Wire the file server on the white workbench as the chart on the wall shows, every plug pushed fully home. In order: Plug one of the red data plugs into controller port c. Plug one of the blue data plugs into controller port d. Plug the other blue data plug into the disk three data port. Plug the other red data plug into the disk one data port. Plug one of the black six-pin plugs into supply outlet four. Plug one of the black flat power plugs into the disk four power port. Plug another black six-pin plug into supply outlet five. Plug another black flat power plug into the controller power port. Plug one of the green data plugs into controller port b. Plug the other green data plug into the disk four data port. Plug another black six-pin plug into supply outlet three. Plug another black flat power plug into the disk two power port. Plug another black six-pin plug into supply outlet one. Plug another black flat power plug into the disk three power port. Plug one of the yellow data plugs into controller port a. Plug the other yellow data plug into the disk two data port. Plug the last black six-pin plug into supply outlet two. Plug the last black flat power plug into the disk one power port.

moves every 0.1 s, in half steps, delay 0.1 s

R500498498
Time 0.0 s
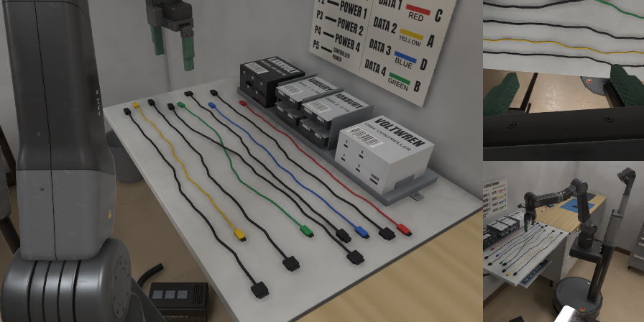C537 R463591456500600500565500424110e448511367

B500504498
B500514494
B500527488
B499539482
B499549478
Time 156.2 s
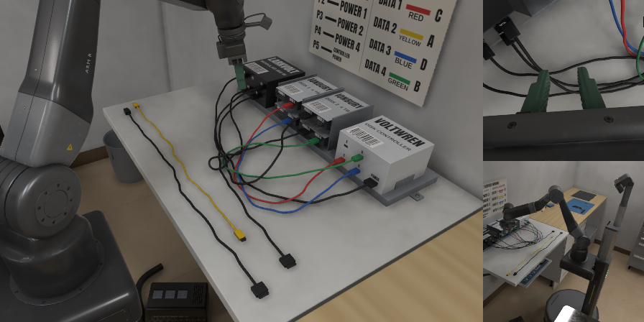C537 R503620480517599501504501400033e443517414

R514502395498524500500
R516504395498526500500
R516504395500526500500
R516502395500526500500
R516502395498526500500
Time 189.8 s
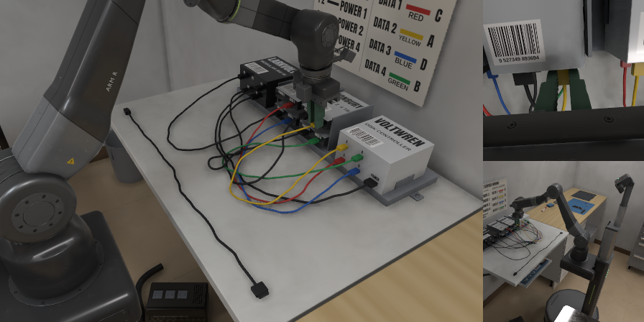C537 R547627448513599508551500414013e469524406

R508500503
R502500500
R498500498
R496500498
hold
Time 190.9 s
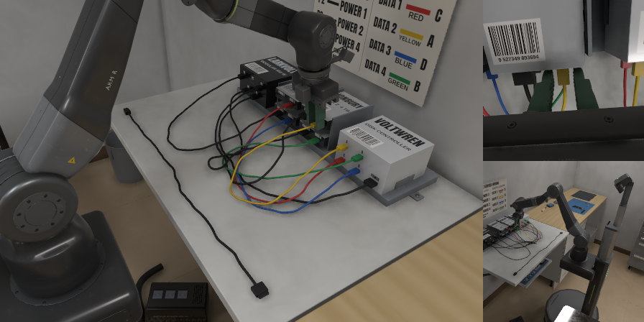C537 R547628448515598509551500414023e467523405

R488480493500488500500
R470468494500480500500
R446458500500472500500
R421460512500468500503
R404474527500470500500
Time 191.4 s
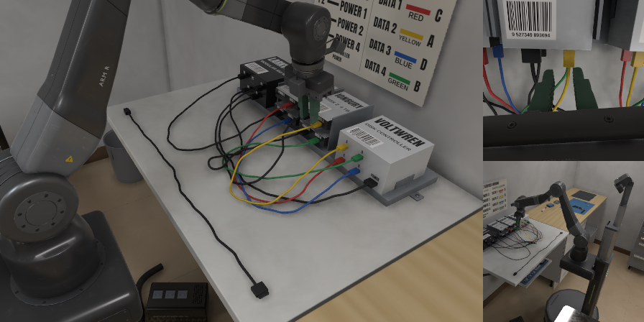C537 R538620448514598512565500424022e458516400

R397490538500470500500
R396500544500468502500
R398504544500468502500
R398506544500470500500
R396506544500470500500
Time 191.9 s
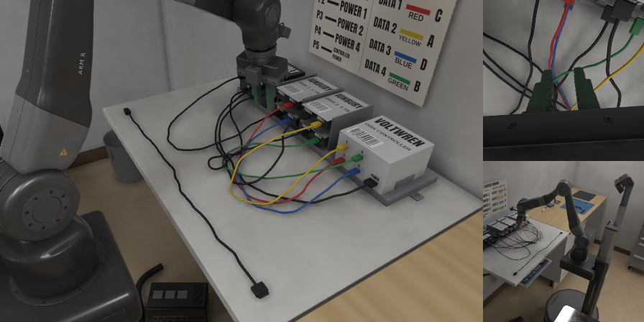C537 R510619459510598515585500447025e444510400

R396506544500470502500
R398504544500468502500
R398504544502468500500
R398506544502470500500
R398504544500470502500
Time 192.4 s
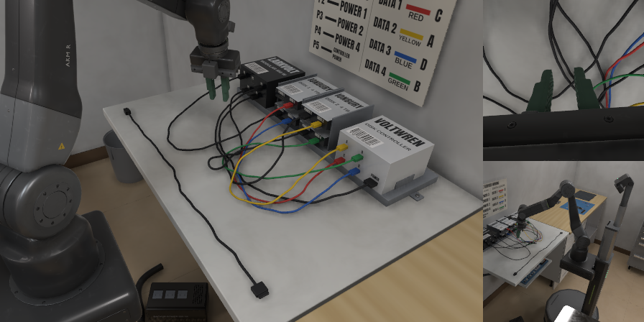C537 R482621472505598517597499474025e433509402

R398504544500468502500
R398506544500468502500
R398506542502470502500
R400506544502470500500
R400506544500470500500
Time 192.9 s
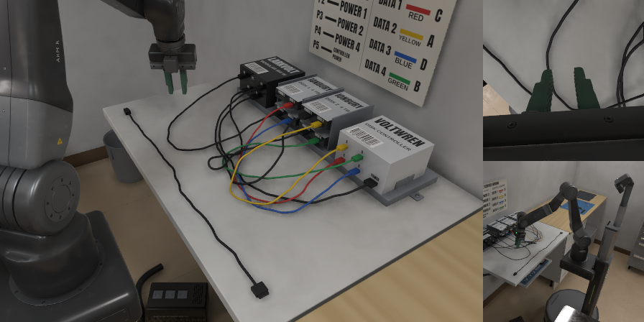C537 R454623485500598517600500503025e423510407

R400510544500468502500
R402518543502468502500
R407532539502470500500
R415546536500470500500
R430558529500470502500
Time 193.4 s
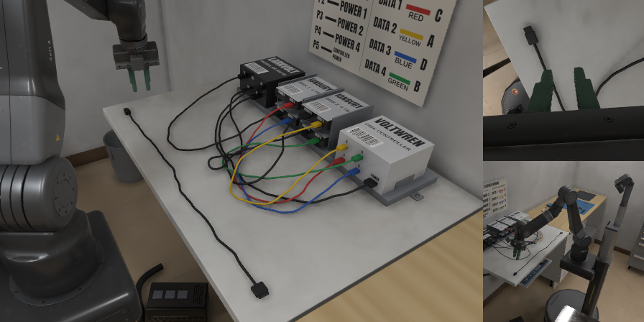C537 R427629497495599516595499532025e414515417

R450554520502472502500
R471540510502478502500
R486522503500486500500
R496508500500494500500
hold
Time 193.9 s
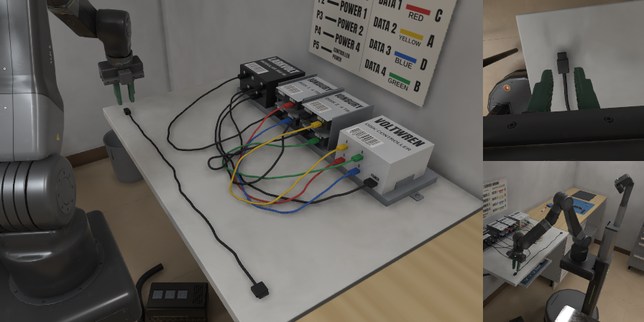C537 R416640501491599515586500551025e411520425

hold
hold
R500498498
hold
R502498498
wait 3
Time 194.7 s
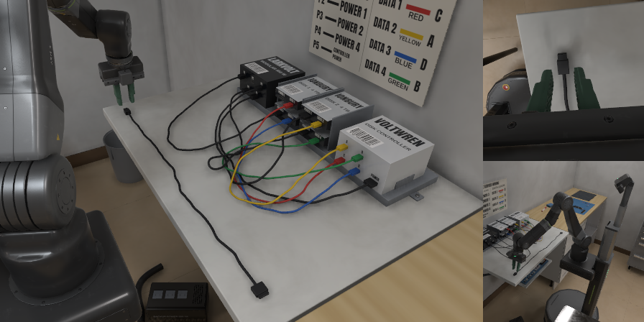C537 R417640501491598515586500551025e411520425

R500518496
R500538496
R500540498
R498526498
R498512498
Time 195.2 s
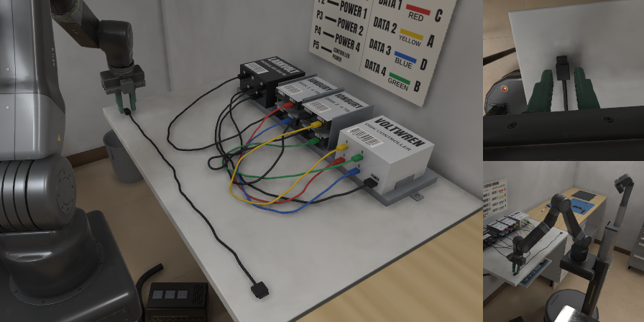C537 R417648501491599515586500551025e411523429

R500502498
hold
R500498498500498500475
hold
hold
hold
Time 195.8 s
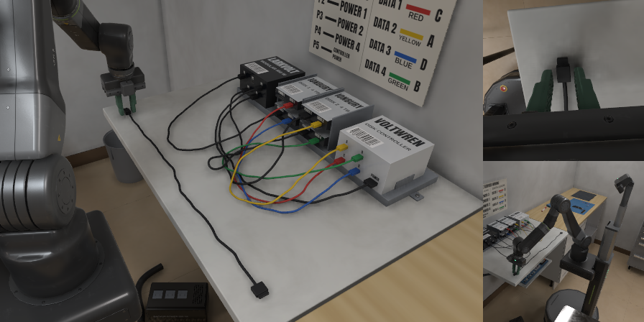C537 R417648501491599515586500552025e411523429

hold
hold
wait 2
R502490496500510500500
R505476492500522500500
R509454487500530500500
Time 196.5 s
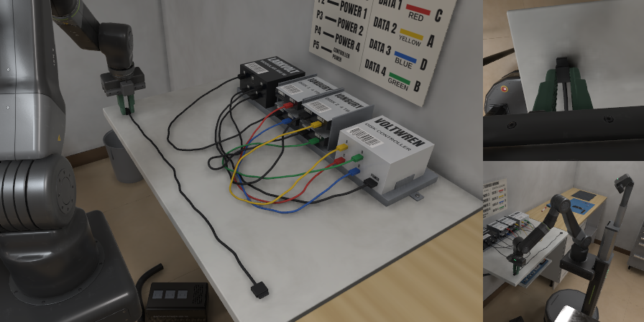C537 R417647501492599515588500547015e411522427

R517436481500534500500
R531428482500536500500
R545430485500536500500
R561440493500536500500
R570452499500536500500
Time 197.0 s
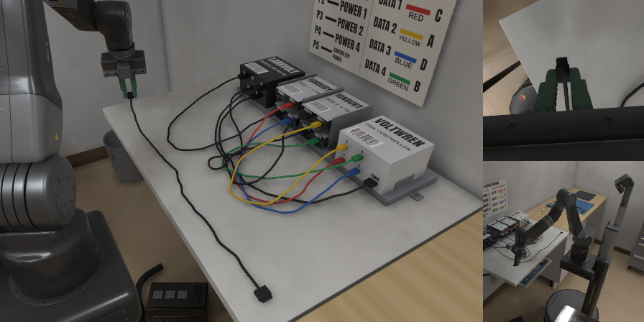C537 R425630497497598517599500515015e414513415

R580466504500536500500
R584476508500536498500
R585486511500536498500
R585490513500536500500
R587492513500536500500
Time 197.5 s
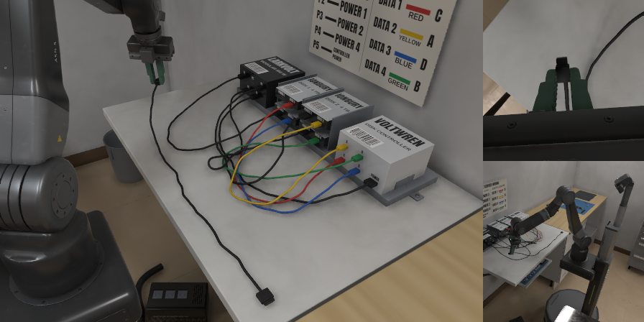C537 R447623499503598517598500481015e423514416

R587492513500538498500
R587492513500538498500
R585494513500536500500
R585494513500536500500
R585494513500536498500
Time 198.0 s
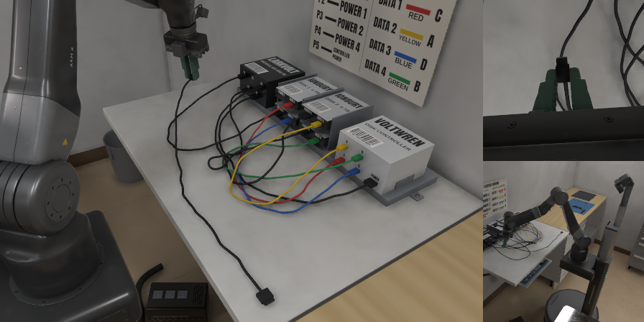C537 R472621504508599515585501448015e432520423

R585498515500536498500
R585504517500536500500
R583514518500536500500
R577522518502534498500
R561530517502530498500
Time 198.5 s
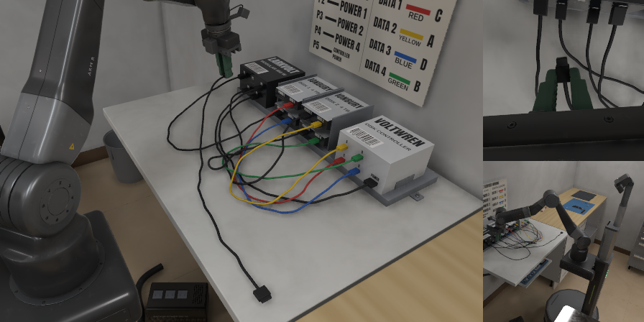C537 R495623509513599510562500422015e443530432

R545532515500522500500
R527526512500512500500
R514518505
R506506500
hold
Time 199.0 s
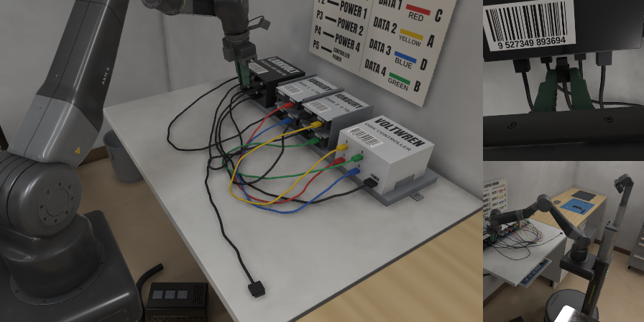C537 R504631513514599508551500414015e448537437

hold
hold
hold
R498498496
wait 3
R498498498
hold
R502496500
R504496500
R506498500
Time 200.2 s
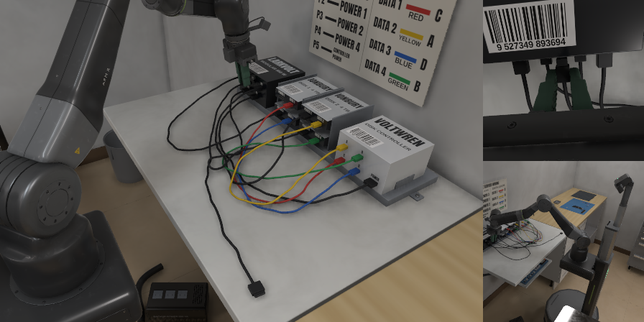C537 R505630513514599509551500414015e448537437

R508498503
R514498505
R517498507
R519498510
R519498510
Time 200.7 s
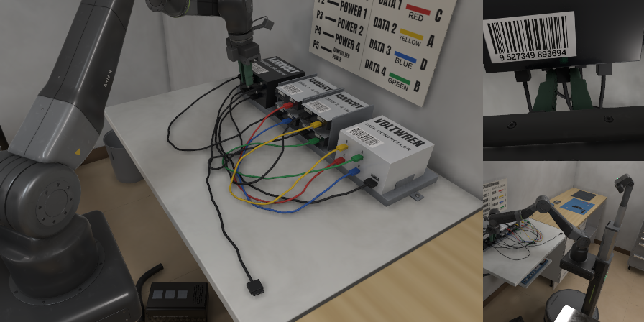C537 R507630514513599508551500414015e450540439

R513498507
hold
R506498502
R500498498
R498498498
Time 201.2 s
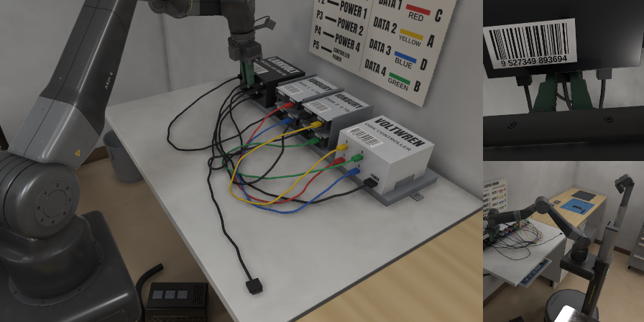C537 R508630515513599508551500414015e450540439

R496498496
hold
hold
R498498496500500500510
R498498496500500500509
hold
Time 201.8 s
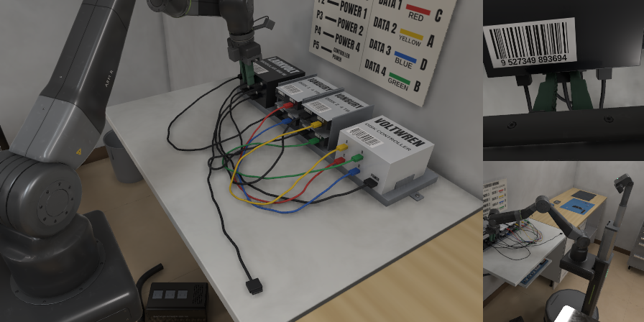C537 R508630515515599509551500414015e450539438

hold
hold
hold
R498496498500502500500
R494486496500508500500
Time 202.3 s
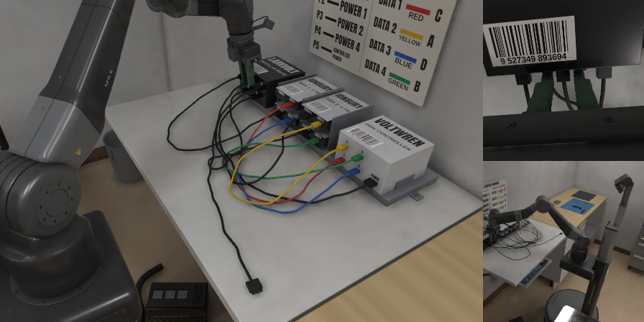C537 R507630514514599509550500414024e450539438

R489474489500514500500
R482456471500522500500
R478444448500526500509
R482452422500526500500
R489470405500528500500
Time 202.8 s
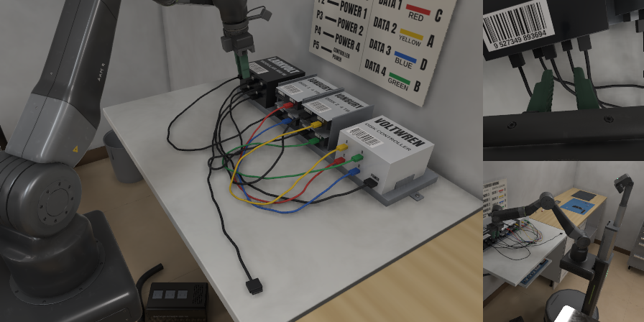C537 R503620504516599506532500405024e445528429

R496486395500528500500
R498498394500528500500
R500502392500528500500
R502502392500528500500
R502502392498528500500
